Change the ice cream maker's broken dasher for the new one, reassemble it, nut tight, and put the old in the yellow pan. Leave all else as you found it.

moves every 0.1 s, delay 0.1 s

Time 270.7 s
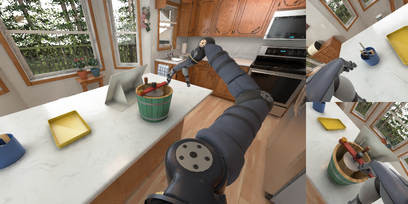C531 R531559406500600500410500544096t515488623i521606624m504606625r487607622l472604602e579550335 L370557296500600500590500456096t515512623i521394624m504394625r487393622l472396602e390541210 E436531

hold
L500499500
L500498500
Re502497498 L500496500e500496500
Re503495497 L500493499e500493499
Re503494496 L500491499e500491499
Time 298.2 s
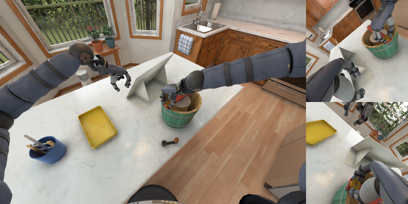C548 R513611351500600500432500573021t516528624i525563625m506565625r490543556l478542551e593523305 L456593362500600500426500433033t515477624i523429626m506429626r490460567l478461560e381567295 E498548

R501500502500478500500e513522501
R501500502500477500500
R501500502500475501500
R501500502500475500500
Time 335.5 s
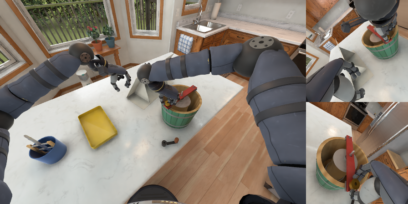C548 R513610351500600500598500518027t515525624i524567625m506568625r490540566l479539559e558535321 L456593362500600500426500433033t515477624i523429626m506429626r490460567l478461560e381567295 E498548

R500500500500498500500t501500500i500499500m500501500
R500500500500497500500t501505499i499497499m500498499r500500499
R500500500500493500500t501511497i499495498m500496498r500500497l500500498
R500500500500483500500t501514496i499493498m500494498l501500497
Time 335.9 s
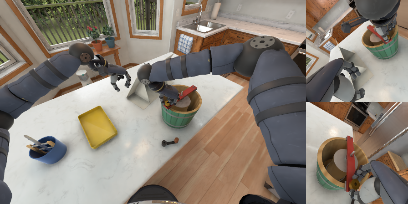C548 R513610351500600500598500521026t515526624i524566626m506567625r490540566l479539559e558535321 L456593362500600500426500433033t515477624i523429626m506429626r490460567l478461560e381567295 E498548

R500500500500472500500r500500497
R500499500500459500500t500513497i499492498m500493498r500500497l501501497e523487493
R500499500500450500500r500500497
R500500500500447500500r500500497l500500498e539491488
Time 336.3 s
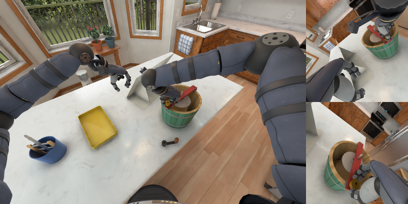C548 R513610352500600500582500558023t515528624i523565625m506566625r490540562l479539556e564532319 L456593362500600500426500433033t515477624i523429626m506429626r490460567l478461560e381567295 E498548

R500500499500446501500m500494498r500500497l500500498e544493484
R500500499500445501500
R500500499500446500500t501514496r500501498l500501498e546501479
R500500499500448500500
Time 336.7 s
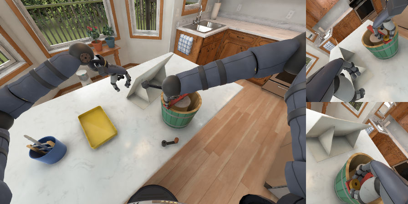C548 R513610352500600500515500599023t515527624i523565625m506566625r491540559l479540553e582529313 L456594362500600500426500433033t515477624i523429626m506429626r490460567l478461560e381567295 E498548

R500500499500450500500e531499481
R500500499500458501500r499501499l500501499e516490486
R500500500499468501500
R500500500499474500500
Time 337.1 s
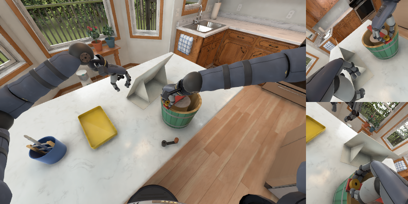C548 R513610351501600501445500584023t515528624i523565625m506566625r490541557l479541552e595527305 L456593362500600500426500433033t515477624i523429626m506429626r490460567l478461560e381567295 E498548

R500500500500476500500r500501499
R500500500500475500500e509514499
R500500500500474500500
R500500500500473500500
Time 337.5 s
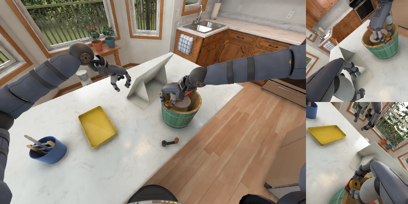C548 R514610351501600500418500558023t515527624i523565625m506566625r490542556l478542551e597527304 L456594362500600500426500433033t515477624i523429626m506429626r490460567l478461560e381567295 E498548

R500500500500473500500
R500500500500470500500
R500501500500462500500
R500501500500456500500e483526516
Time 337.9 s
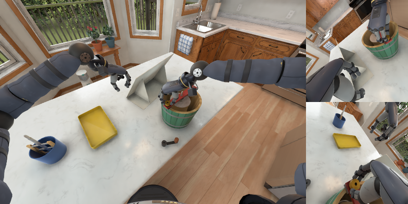C548 R513610351501600500403501526023t515527624i523565625m506566625r490542556l478542551e600540306 L456593362500600500426500433033t515477624i523429626m506429626r490460567l478461560e381567295 E498548

R499501500500451500500
R499500501500447500500e461513524
R499500500500445500500
R499500500500445499500e450504522
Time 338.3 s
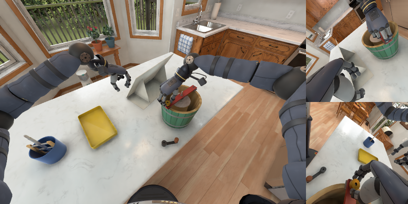C548 R513610351500600500408500460023t515527624i523565625m506566625r490542556l478542551e589549314 L456593362500600500426500433033t515477624i523429626m506429626r490460567l478461560e381567295 E498548

R499501500500445499500
R499500500500446499500
R499500500500454499500e461496508
R499500500501465499500
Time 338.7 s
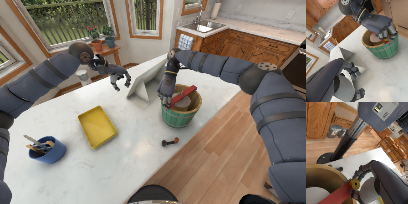C548 R513610351499600499476499403023t515527624i524565625m506566625r490542556l478542551e569552321 L456593362500600500426500433033t515477624i523429626m506429626r490460567l478461560e381566295 E498548

R500500500501480499500
hold
hold
R500495500
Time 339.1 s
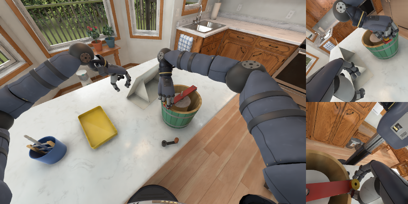C548 R513610351499600499509499400023t515527624i524565625m506565625r490542556l478542551e562551323 L456594362500600500426500433033t515477624i523429626m506429626r490460567l478461560e381567295 E498548

R499489499
R498484495501503499500
R496483490501507499500
R494489485500512500500
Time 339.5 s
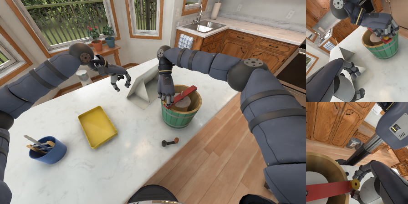C548 R513606350500600500507500400023t515527624i524565625m506566625r490542556l478542551e563549322 L456594362500600500426500433033t515477624i523429626m506429626r490460567l478461560e381567295 E498548

R492496481500516500500
R491501478500518500500e519497496
R490503477500518500500
R490505477500518500500
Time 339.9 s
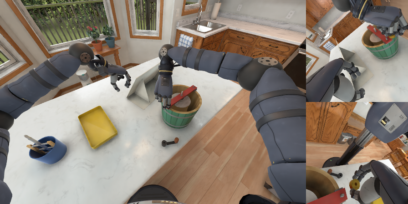C548 R509604343500600500485500401023t515527624i524565625m506566625r490542556l478542551e570547321 L456593362500600500426500433033t515477624i523429626m506429626r490460567l478461560e381567295 E498548

R489508476500519501500
R489515476500519501500
R490522476500519501500e518508494
R490529477499519501500e514509495
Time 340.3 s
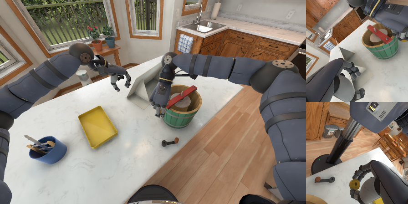C548 R505607334500600501462501408023t515527624i524565625m506566625r490542556l478542551e578549319 L456594362500600500426500433033t515477624i523429626m506429626r490460567l478461560e381567295 E498548

R490533477500518501500
R490535476500518500500
R490535477500519500500
R490536476500519501500e508512496
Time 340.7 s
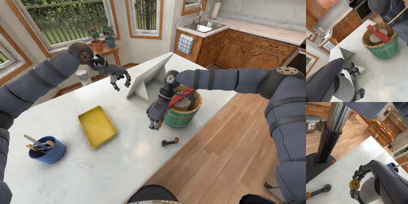C548 R501619324500600500438500422023t515527624i524565625m506566625r490542556l478542551e584553316 L456593362500600500426500433033t515477624i523429626m506429626r490460567l478461560e381566295 E498548

R490535476500518501500e506510497
R490535476500518501500e501509499
R489536477501518500500
R489537477501519500500
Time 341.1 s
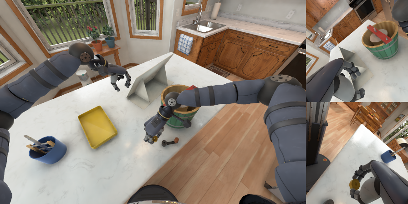C548 R496637313500600499417500445023t515527624i524565625m506566625r490542556l478542551e585558316 L456593362500600500426500433033t515477624i523429626m506429626r490460567l478461560e381567295 E498548

R490538477500518500500
R492539480500515501500e488518503
R493537485500512501500e494530498
R497529491500507501500e498527496
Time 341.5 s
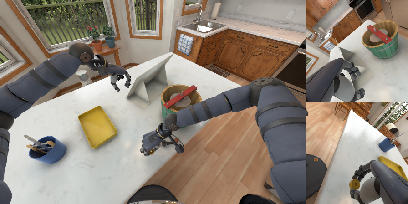C548 R492653303500600500405500468023t515527624i524565625m506566625r490542556l478542551e580563317 L456593362500600500426500433033t515477624i523429626m506429626r490460567l478461560e381567295 E498548

R500520497e498515498
R500510500
hold
R500500500
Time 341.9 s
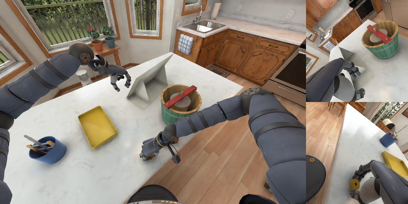C548 R490663301500600500404499474023t515527624i524565625m506566625r490542556l478542551e579571316 L456593362500600500426500433033t515477624i523429626m506429626r490460567l478461560e381567295 E498548

hold
Rt501510498i500495499m499495499r500501500
Rt500503499i500498499m500498499
R500499500t500499500i500501500m500501500r500499500
R500494500t500498500i499502500m501502500r500499500
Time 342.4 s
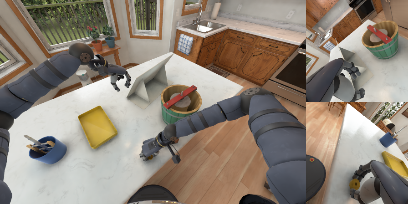C548 R491663301499600500404499474023t515527624i524565625m506566625r490543556l478542551e579571316 L456593362500600500426500433033t515477624i523429626m506429626r490460567l478461560e381567295 E498548

R500487501t500497500i500504500m500503500
R502479503500502500500t500496500i500504500m500504500
R504471506500504500500t500489500i500512500m500511500r500500503l500499501
R509465514500507499500i500511500m500510500r500499504l500498505
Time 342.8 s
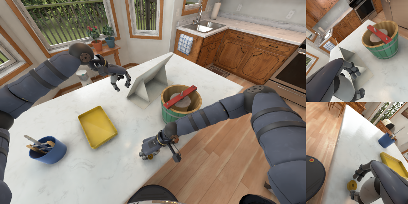C548 R491659301500600500403500474029t514524624i524568625m507569625r490542556l478542551e581568316 L456593362500600500426500433033t515477624i523429626m506429626r490460567l478461560e381567295 E498548

R514461522500510499500t501493500r500499507l500499504
R518460526500513500500m500503500l500499503
R519460528500514500500r500500504l500500502e527471486 Le500499500
R520460530500515500500e524470485
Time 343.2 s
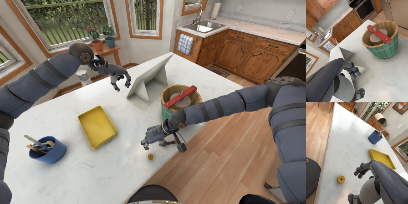C548 R496641310500600500401500489050t515514624i524580625m507579625r490541563l478540555e591557313 L456593362500600500426500433033t515477624i523429626m506429626r490460567l478461560e381567295 E498548

R520460531500515500500r500500502l501500502
R520461530500514500500
R520461530500515500500l500500502
R520461530500515499500l500500502
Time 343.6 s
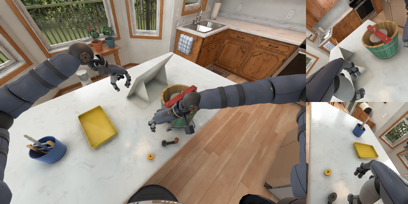C548 R505624323499600500401499511051t515514624i524580625m507580625r490541565l479540558e601546306 L456593362500600500426500433033t515477624i523429626m506429626r490460567l478461560e381566295 E498548

R520462531500515499500
R521468533500516500500e510485487
R523476535500517500500e508487489
R524484537500518500500
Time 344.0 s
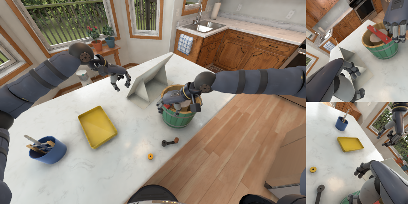C548 R514608337500600500406500534051t515514624i524580625m507580625r490541566l478540560e607539299 L456593362500600500426500433033t515477624i523429626m506429626r490460567l478461560e381566295 E498548

R525490538500519500500
R525493538500518499500
R525493538500518499500
R524495536500518500500e499496500
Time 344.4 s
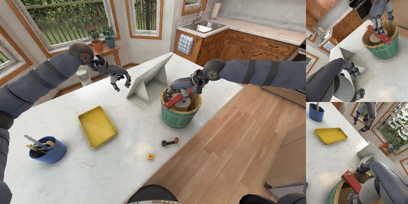C548 R525603353500600500418500558051t515514624i524580625m507580625r490541566l478540560e609537296 L456594362500600500426500433033t515477624i523429626m506429626r490460567l478461560e381567295 E498548

R522496533501517500500e497493501
R517498526501513499500
R511499517500508499500
R506501508500504500500
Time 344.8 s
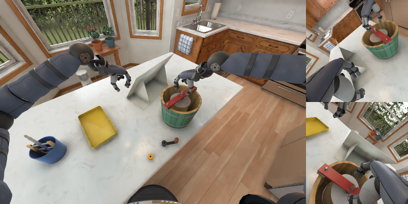C548 R533601366500600500433500575051t515514624i524580625m507580625r490541566l478540560e608535297 L456594362500600500426500433033t515477624i523429626m506429626r490460567l478461560e381567295 E498548

hold
R500500500
hold
hold
hold
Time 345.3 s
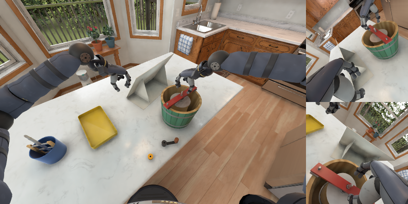C548 R535602369500600500437500578051t515514624i524580625m507580625r490541566l478540560e608536297 L456593362500600500426500433033t515477624i523429626m506429626r490460567l478461560e381567295 E498548

hold
hold
R500499500
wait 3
R499516501t500505500i500495500m500495500
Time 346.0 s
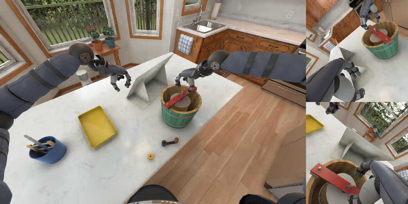C548 R535601369500600500437500578051t515514624i524580625m507580625r490541566l478540560e608536297 L456593362500600500426500433033t515477624i523429626m506429626r490460567l478461560e381567295 E498548

R499530501
R500532501t500505500i500495500m500495500
R500523501t500504500i500495500m500495500
R500513499t500504500i500495500m500495500
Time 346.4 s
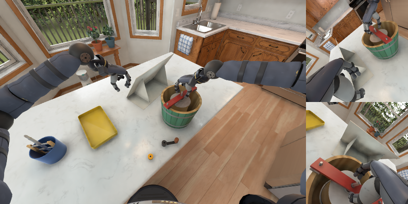C548 R535611369500600500437500578042t515518624i524575625m507575625r490541566l478540560e607540299 L456593362500600500426500433033t515477624i523429626m506429626r490460567l478461560e381567295 E498548

R500504499i500495500m500495500
Rt500504500i500495500m500495500
Rt500504500i500495500m500495500
Ri500495500m500499500
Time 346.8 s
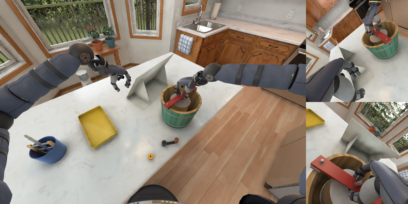C548 R535614370500600500437500578031t515523624i524568626m506569625r490541566l478540560e607541300 L456593362500600500426500433033t515477624i523429626m506429626r490460567l478461560e381567295 E498548

Rt500502500i500499500m500499500
Rt500507499i499497499m500497499r500500499l501500499
Rt501513497i499495498m499494498r500500497l501500497
Rt501514496i499493498m499493497
Rt501515496i499492498m500492497r500500497
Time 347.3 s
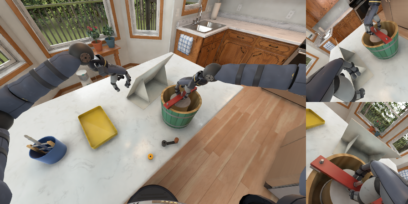C548 R535614369500600500437500578028t515524624i524567625m506567625r490541564l479540558e607541300 L456593362500600500426500433033t515477624i523429626m506429626r490460567l478461560e381567295 E498548

Rt501514497r500500497l500500498
Rl500500498
R500499500r500500497l500500498
R500494499r500500497l500501498
R500486500e500492498
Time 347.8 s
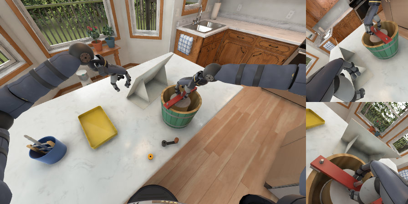C548 R535614369500600500437500578027t515525624i524567625m507567625r490540560l479540555e607541300 L456593362500600500426500433033t515477624i523429626m506429626r490460567l478461560e381567295 E498548

R500472500r500501498l500501498e501487496
R498461498e502484494
R491464491e500484495
R482476482r499501499l500501498
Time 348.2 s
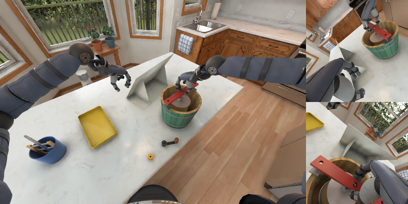C548 R535606369500600500437500578027t515524624i524567625m507567625r491541558l479541553e608536298 L456594362500600500426500433033t515477624i523429626m506429626r490460567l478461560e381566295 E498548

R471490472
R464499465
R461504461r500501499
R461506461500499500500e483493512
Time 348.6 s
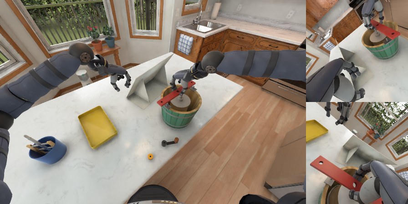C548 R526598360500600500437500578027t515524624i524567625m507567625r490542557l478542551e605531298 L456593362500600500426500433033t515477624i523429626m506429626r490460567l478461560e381567295 E498548

R461507461e479494515
R461508461e476495517
R461508461
R461509462
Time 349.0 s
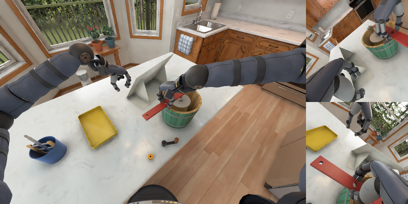C548 R507601342500600500437500577027t515524624i523567625m507567625r490543556l478542551e597529304 L456593362500600500426500433033t515477624i523429626m506429626r490460567l478461560e381567295 E498548

R463514463
R465520465
R468529469e459518523
R473537473e458526520
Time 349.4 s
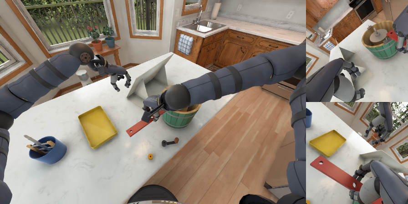C548 R491608326500600500437500577027t515524624i523567625m507567625r490543556l478542551e583532314 L456593362500600500426500433033t515477624i523429626m506429626r490460567l478461560e381567295 E498548

R478543477e464535517
R482547481e468541513
R484548483e471544509
R484549483e477554504
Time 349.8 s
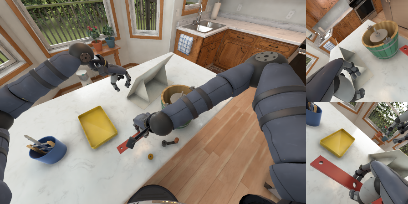C548 R481626316500600500437500578027t515524624i523567625m507567625r490543556l478542551e567546321 L456593362500600500426500433033t515477624i523429626m506429626r490460567l478461560e381567295 E498548

R484549484e486567497
R485549485e494574489
R489547487e497564485
R493542491e498550483
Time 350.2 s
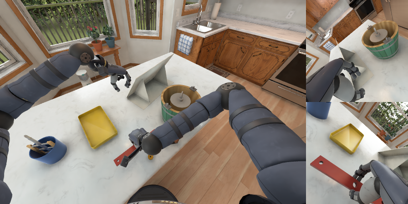C548 R474645309500600500437500578027t515524624i523567625m507567625r490543556l478542551e560573321 L456594362500600500426500433033t515477624i523429626m506429626r490460567l478461560e381567295 E498548

R496531495e502538484
R499521498
R500510500
hold
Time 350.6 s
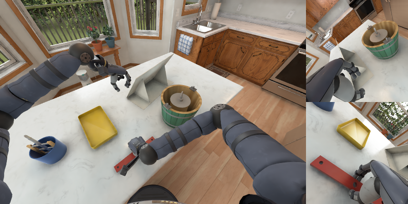C548 R471662306500600500437500578027t515524624i523567625m507567625r490543556l478542551e560590314 L456594362500600500426500433033t515477624i523429626m506429626r490460567l478461560e381567295 E498548

hold
hold
R501500500t500508498i500496499m499496499
R501499500t499500500i500499500m500499500
R501494499t500498500i500502500m500501500
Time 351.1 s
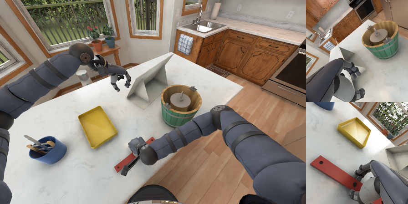C548 R471663306500600500437500577028t515524624i524567625m506567625r490543556l478542551e560590314 L456594362500600500426500433033t515477624i523429626m506429626r490460567l478461560e381567295 E498548

R501487500t500497500i500503500m500503500
R503479503t500497500i500504500m500504500
R506473506500499500500t500491500i500511500m500511500r500500503l500499503e509480508
R513467514500498500500t500490500i500512500m500512500r500499504e518471509
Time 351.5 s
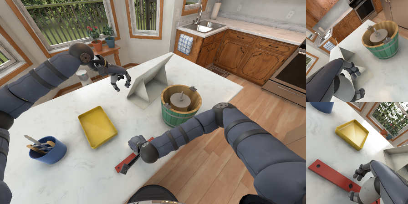C548 R472658307500600500437500578034t515521624i524570625m507570625r490543556l478542551e561588315 L456594362500600500426500433033t515477624i523429626m506429626r490460567l478461560e381567295 E498548

R521464520500497500500r500498507l501498506e528465507
R526463525500497500500l500499503
R528464526500496500500t500499500r500500503
R528465527500496500500r500500502l500500502
